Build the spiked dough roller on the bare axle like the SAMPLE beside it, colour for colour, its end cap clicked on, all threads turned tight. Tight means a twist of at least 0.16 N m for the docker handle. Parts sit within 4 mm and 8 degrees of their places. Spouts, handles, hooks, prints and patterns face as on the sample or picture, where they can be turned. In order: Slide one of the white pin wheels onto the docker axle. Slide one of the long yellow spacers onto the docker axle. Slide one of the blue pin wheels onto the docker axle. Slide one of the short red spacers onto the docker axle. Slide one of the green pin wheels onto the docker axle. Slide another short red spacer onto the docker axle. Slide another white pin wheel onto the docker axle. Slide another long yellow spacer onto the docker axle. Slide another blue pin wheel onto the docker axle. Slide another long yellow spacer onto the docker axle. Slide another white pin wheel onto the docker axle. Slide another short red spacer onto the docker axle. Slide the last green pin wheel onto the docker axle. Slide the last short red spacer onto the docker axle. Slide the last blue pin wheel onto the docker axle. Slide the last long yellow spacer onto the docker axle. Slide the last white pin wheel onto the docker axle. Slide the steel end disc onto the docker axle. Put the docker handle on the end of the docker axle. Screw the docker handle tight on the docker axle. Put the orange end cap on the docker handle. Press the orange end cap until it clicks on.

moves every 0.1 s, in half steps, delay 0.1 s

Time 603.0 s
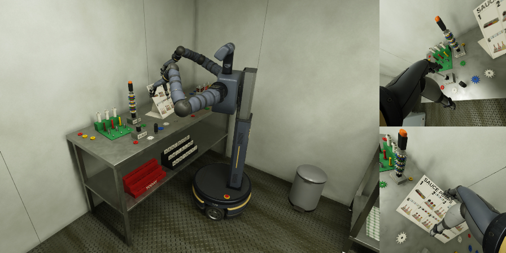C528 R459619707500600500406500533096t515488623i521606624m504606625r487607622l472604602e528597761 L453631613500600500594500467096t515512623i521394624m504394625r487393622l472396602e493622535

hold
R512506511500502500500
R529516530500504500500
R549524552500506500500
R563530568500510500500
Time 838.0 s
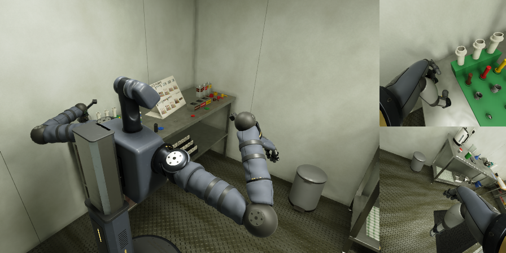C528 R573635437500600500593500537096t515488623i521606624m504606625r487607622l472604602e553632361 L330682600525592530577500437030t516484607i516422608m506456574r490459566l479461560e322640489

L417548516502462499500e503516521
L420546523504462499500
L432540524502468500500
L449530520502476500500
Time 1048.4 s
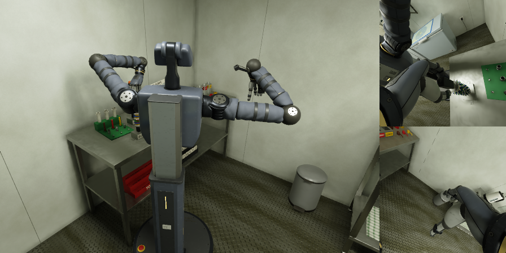C528 R596612564500600500559500581096t515488623i521606624m504606625r487607622l472604602e619607488 L413628604500600500515500599043t515482624i524424626m506424625r490460565l479461559e374568569

L498502500500400500500e444554469
L498500500500400500500e441558458
L498498500500400500500
L500498498500398500500e444552436
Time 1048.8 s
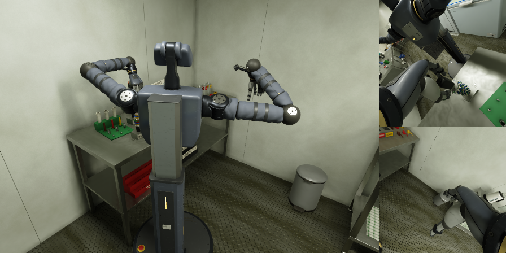C528 R596612564500600500559500581096t515488623i521606624m504606625r487607622l472604602e619607488 L412628604500600500442500581043t515482624i524424626m506424625r490460566l478461559e362579562

L500498498500398500500
L499500498500400500500
L500500498500400500500
L500500500500400500500
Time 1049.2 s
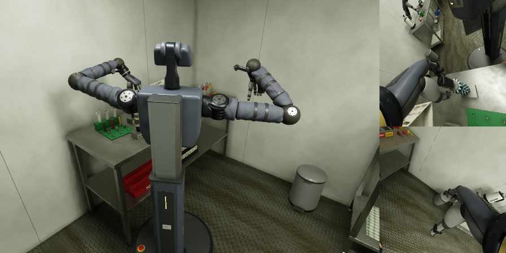C528 R596612564500600500559500581096t515488623i521606624m504606625r487607622l472604602e619607488 L412628604499600500401499517043t515482624i524424626m506424625r490460566l478461559e351590547

L500500500500400500500
L500500498500398500500
L502498499500406498500
L502498500500424498500
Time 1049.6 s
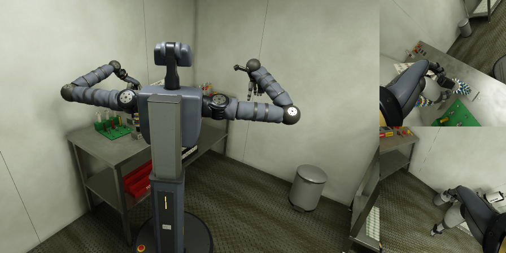C528 R596612564500600500559500581096t515488623i521606624m504606625r487607622l472604602e619607488 L412628604500600500417500444043t515482624i524424626m506424625r490460566l478461559e345601533

L500500500500450500500
L500500500500476500500
hold
hold
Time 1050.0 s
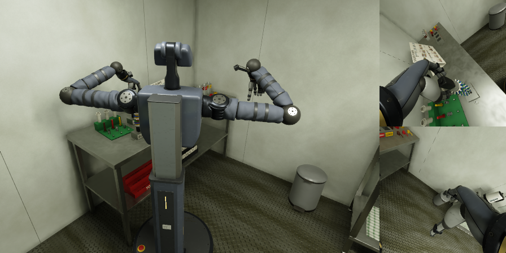C528 R596612564500600500559500581096t515488623i521606624m504606625r487607622l472604602e619607488 L412627604500600501439501421043t515482624i524424626m506424625r490460566l478461559e345604530

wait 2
Lt500493500i500508500m500507500
Lt500495500i500505500m500504500
Lt501484497i499508498m500507498r500500498l500500499
Lt500496500i500506500m500505500r500500501l501500500
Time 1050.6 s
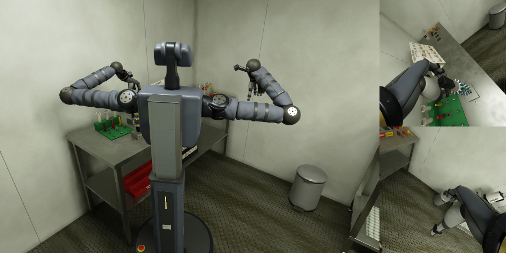C528 R596612564500600500559500581096t515488623i521606624m504606625r487607622l472604602e619607488 L412627604500600500439500421033t515477624i524430626m506429625r490460566l478461559e345604530

Lr500500501
Lt499506501i501498500m500503501
Lt500496499i500503499m500502499
Lt502479494i499511497m500509496r500500498l500500498
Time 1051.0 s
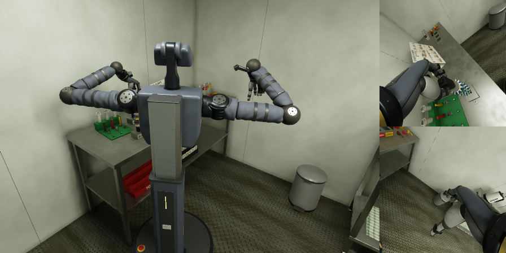C528 R596612564500600500559500581096t515488623i521606624m504606625r487607622l472604602e619607488 L412627604500600500439500421027t515475624i524433625m506434625r490460566l479461559e345604530

Lt504464486i497519494m500516493r500500497
L500500500t504462483i497521493m499518492l500500497
Lt504464484m499518492r500500497
Lt504468486i498519493m499517493r500500497l501500498
L500500500500510500500t503471489i498516495m500514495r500500497l501499498
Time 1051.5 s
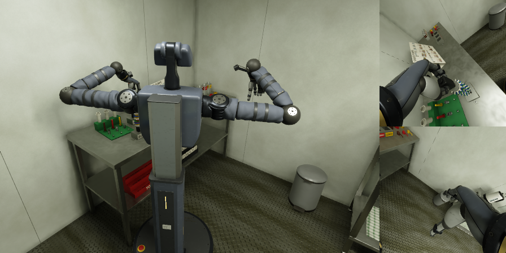C528 R596612564500600500559500581096t515488623i521606624m504606625r487607622l472604602e619607488 L412627604500600500439500421020t515470624i524435625m506436624r490460563l479461557e345604530

L500500500500532500500t502476491i498513496m499511496r500500497l501499498
L500502500500556502500t502481494i498511497m499509497r500500497l500500498
L498502500500580502500t501486496i499509498m499507498l500500498
L498502500500594500500t501488497i499508498m500505498r500499497l500500498e513460538
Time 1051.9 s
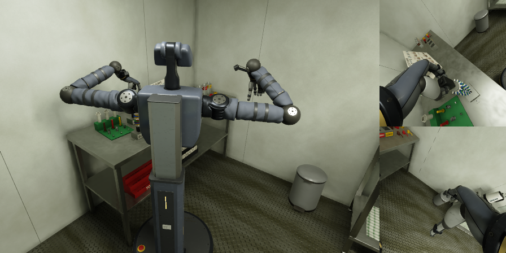C528 R596612564500600500559500581096t515488623i521606624m504606625r487607622l472604602e619607488 L412627604500600500422500437020t515471624i524435625m506435625r490460560l479460554e345603532

L500502502500600500500t500490497i499507498l500499498
L498502501500600500500t500490497i499506498m500504498
L500502500500600500500r499499499e534446570
L500502500500592500500t501486496i499508498m500506498r499498499l500499499
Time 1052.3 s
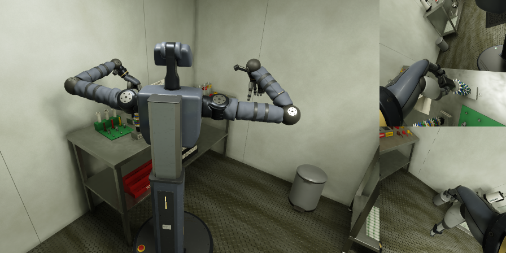C528 R596612564500600500559500581096t515488623i521606624m504606625r487607622l472604602e619607488 L412627604500600500400500506022t515472624i523435625m506436625r491459557l479459552e349593543

L500502502500576500500t501480494i499511497m500509497
L500502502500552500500t502477492i499512496m500510496
L498502500500524500500i499513496r500499500
hold
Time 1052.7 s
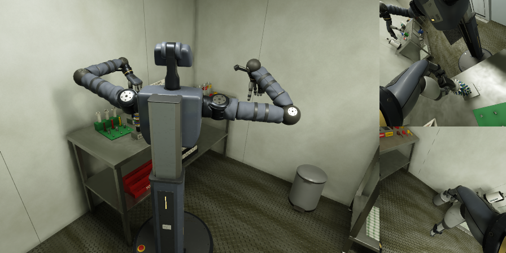C528 R596612564500600500559500581096t515488623i521606624m504606625r487607622l472604602e619607488 L413627604500600500420500559021t515471624i524435625m506436625r490458556l478458551e356586555

Lt501478493i498512497m499510497
Lt501479494i498511497m499509497
Lt501484495i498509497m499507497
Lt501494499i500503499m500503499
Lt501500500i501499500m501500500
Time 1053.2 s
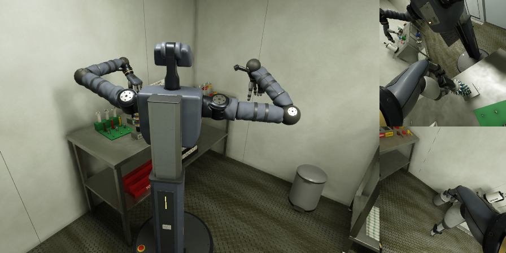C528 R596612564500600500559500581096t515488623i521606624m504606625r487607622l472604602e619607488 L412627604500600500421500561021t515471624i524435625m506436625r490457556l478458551e356586555

Lt500502500i501498500m501498500
Lt500503500i500497500m500497500
Lt500504500i500496500m500496500
Lt500508500i500491500m500491500r500502504l500501501
Li499493500m500492500r500501504l501502505
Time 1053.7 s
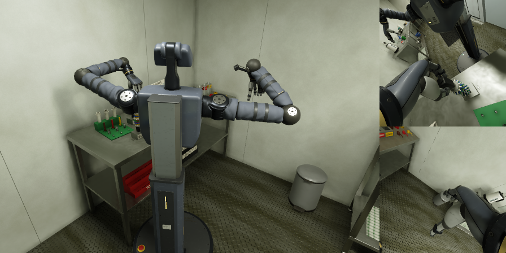C528 R596612564500600500559500581096t515488623i521606624m504606625r487607622l472604602e619607488 L412628604500600500421500561028t515475624i525432625m507432625r490457556l478458551e356586555

Li499495500r500503504l500502504
Lr500501505l501502504
Lr500501505l500501505
hold
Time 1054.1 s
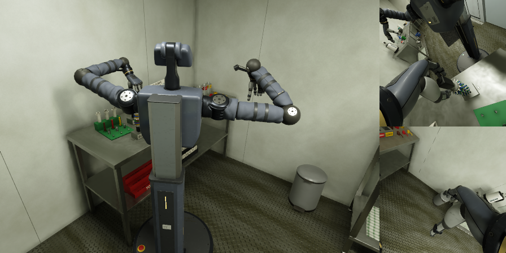C528 R596612564500600500559500581096t515488623i521606624m504606625r487607622l472604602e619607488 L412628604500600500421500561042t515481624i524425625m507424625r490460561l478461555e356586555

L500500500500498500500
L500500500500480500500r500500501
L500500500500456500500r500500501e481510468
L499498498500430500500
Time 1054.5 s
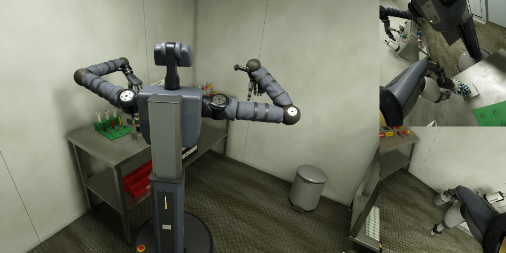C528 R596612564500600500559500581096t515488623i521606624m504606625r487607622l472604602e619607488 L412628604500600500417500556042t515482624i524425625m507424625r490460565l478461559e355586554

L499498498500410500500
L498500500500402500500
L500500500500400500500
L502500499500398500500
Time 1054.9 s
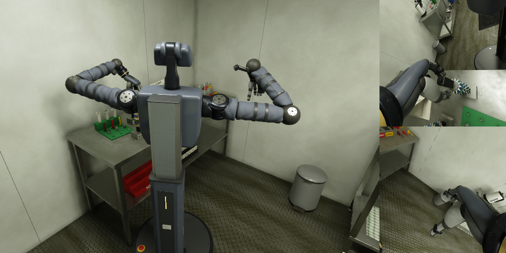C528 R596612564500600500559500581096t515488623i521606624m504606625r487607622l472604602e619607488 L412628604499600500400499496043t515482624i524425625m507424625r490460566l478461559e348594541

L502498499500398500500
L502498500500400500500
L500500500500398500500
L500500500500398500500
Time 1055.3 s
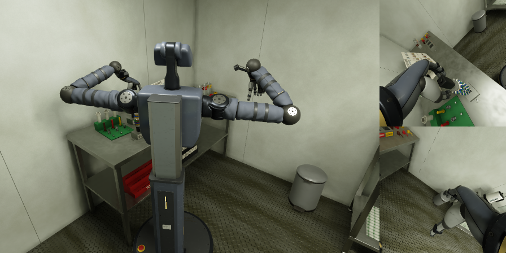C528 R596612564500600500559500581096t515488623i521606624m504606625r487607622l472604602e619607488 L412628604499600500431499428043t515482624i524425625m507424625r490460566l478461559e345603531

L501500502500398500500
L501500502500398500500e515436545
L500500502500398500500
L498496501500398500500
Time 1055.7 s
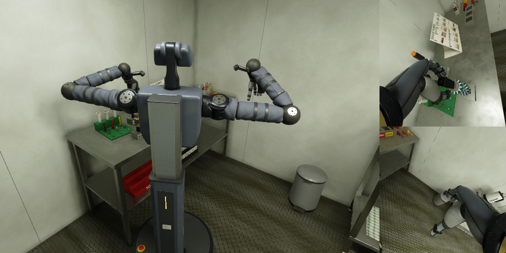C528 R596612564500600500559500581096t515488623i521606624m504606625r487607622l472604602e619607488 L413628604500600499502499400043t515482624i524425625m507424625r490460566l478461559e346597536

L500500500500400500500e553406577
L502500500500414502500
L502500500498434501500
L500500500498462500500
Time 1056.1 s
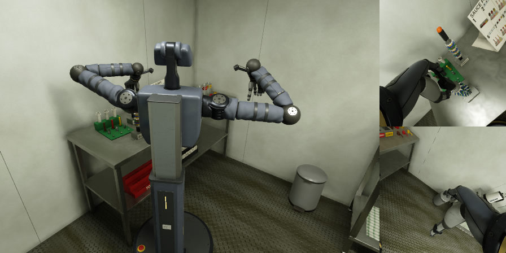C528 R596612564500600500559500581096t515488623i521606624m504606625r487607622l472604602e619607488 L412627604500600501568501426043t515482624i524425625m507424625r490460566l478461559e356578551

hold
hold
hold
Lt500497500i500503500m500503500
